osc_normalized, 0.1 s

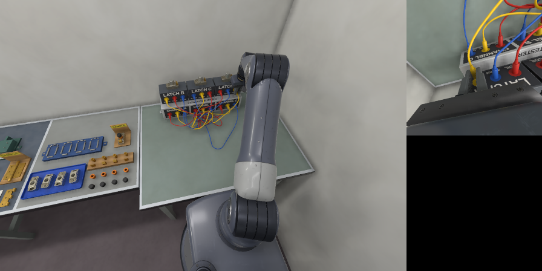R 693 -202 138, 25 0 -97, 0 100 0, 11. Base. Camera 13 138 753, 56 -12 -82, -20 -98 0

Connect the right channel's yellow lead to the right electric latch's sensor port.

[0.029, -0.003, 0.004, 0.000, 0.000, 0.000, 0.99, 0.000, 0.000, 0.000]
